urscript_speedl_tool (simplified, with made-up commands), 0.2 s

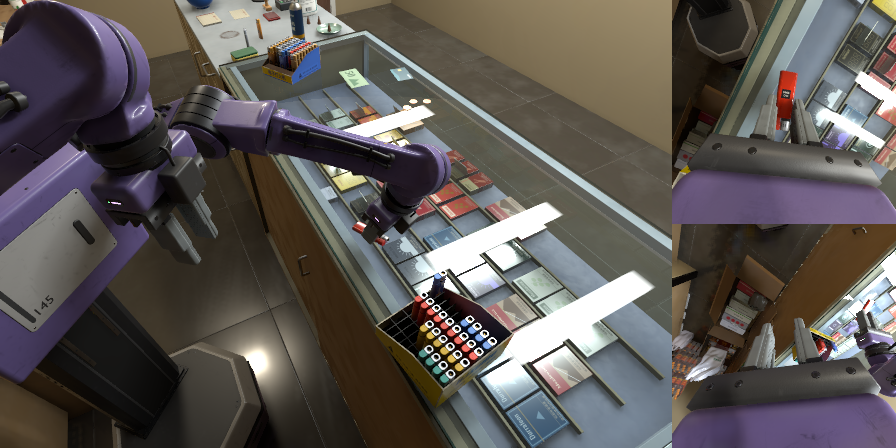R -182 331 285, 10 99 -2, 30 -1 95, 30. L 47 563 494, -28 93 25, 70 3 71, 23. Camera 610, -4 74 68, 100 5 0

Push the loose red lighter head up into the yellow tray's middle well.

right: speedl(in_tool([-0.048, -0.010, 0.067, -0.03, -0.25, -0.12]), a=5)
right: rq_move(174)
left: speedl(in_tool([-0.041, -0.025, -0.024, 0.07, -0.71, 0.09]), a=5)
left: rq_move(255)
